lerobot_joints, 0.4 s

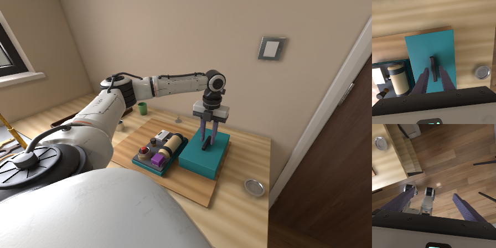R joints 114 45 -87 122 -65 98 -101, 336 -160 1002, 0 0 -100, 0 -100 0, 128. L joints 88 65 -86 89 89 -92 52, 481 410 863, 0 0 -100, 47 -88 0, 34. Torso joints 291. Base. Head 54 34. Camera 122 72 1278, 48 67 -57, 81 -58 0
{"right_j1.pos": 114.1, "right_j2.pos": 45.2, "right_j3.pos": -86.8, "right_j4.pos": 122.0, "right_j5.pos": -64.7, "right_j6.pos": 97.8, "right_j7.pos": -101.0, "right_grip.pos": 100, "left_j1.pos": 88.1, "left_j2.pos": 65.0, "left_j3.pos": -86.2, "left_j4.pos": 89.1, "left_j5.pos": 89.0, "left_j6.pos": -92.1, "left_j7.pos": 52.0, "left_grip.pos": 27, "t1.pos": 291.0, "forward.pos": 0.0, "left.pos": 0.0, "turn_left.pos": 0.0, "pan.pos": 54.3, "tilt.pos": 34.4}

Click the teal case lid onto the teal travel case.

{"right_j1.pos": 114.1, "right_j2.pos": 45.2, "right_j3.pos": -86.8, "right_j4.pos": 122.0, "right_j5.pos": -64.7, "right_j6.pos": 97.8, "right_j7.pos": -101.0, "right_grip.pos": 100, "left_j1.pos": 86.2, "left_j2.pos": 65.0, "left_j3.pos": -86.6, "left_j4.pos": 89.1, "left_j5.pos": 88.2, "left_j6.pos": -90.0, "left_j7.pos": 51.8, "left_grip.pos": 23, "t1.pos": 291.0, "forward.pos": 0.0, "left.pos": 0.0, "turn_left.pos": 0.0, "pan.pos": 54.1, "tilt.pos": 34.5}
